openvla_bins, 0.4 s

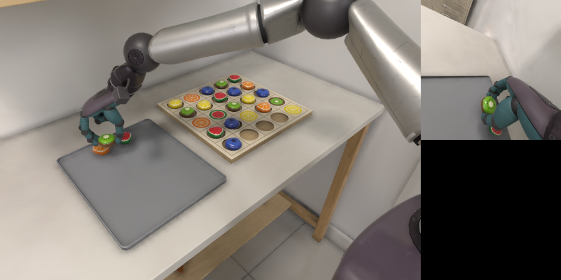R -248 -3 711, -1 78 63, -100 0 -1, 36, tips 15 20 124, 24 70 125, 7 71 125, -10 41 57, -22 41 52. Camera 1256, 0 -78 -62

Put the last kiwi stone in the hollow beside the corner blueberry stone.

203 118 141 128 135 134 56 128 128 128 128 128 128 128 128 128 128 129 128 128 128 128
